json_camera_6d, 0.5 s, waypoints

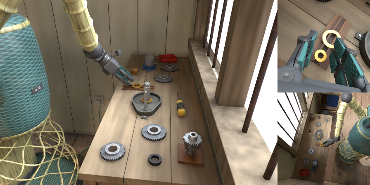R -56 -69 1102, 68 55 49, 23 47 -85, 38. Camera 521, 0 -87 -49
{"arm": {"position": [-0.056, -0.069, 1.102], "rotation": [0.701, -0.686, -0.194, 0.225, 0.471, -0.853], "gripper": 0.038}}

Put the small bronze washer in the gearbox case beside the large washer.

{"arm": {"position": [-0.056, -0.064, 1.105], "rotation": [0.700, -0.687, -0.195, 0.225, 0.472, -0.852], "gripper": 0.017}}
